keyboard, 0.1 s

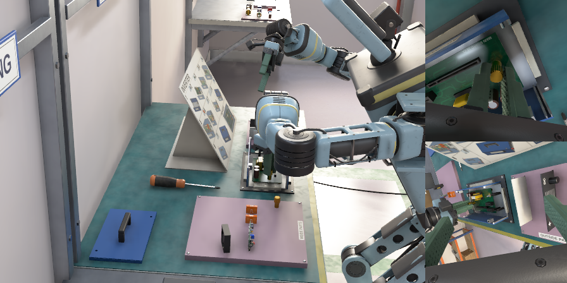R 187 699 2046, -29 65 -70, 5 74 67, 110. L 191 844 1664, 0 100 1, -71 0 -70, 15. Base. Camera 877, 1 41 91, 100 -3 0

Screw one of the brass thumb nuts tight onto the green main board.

L> a1 e7 x14
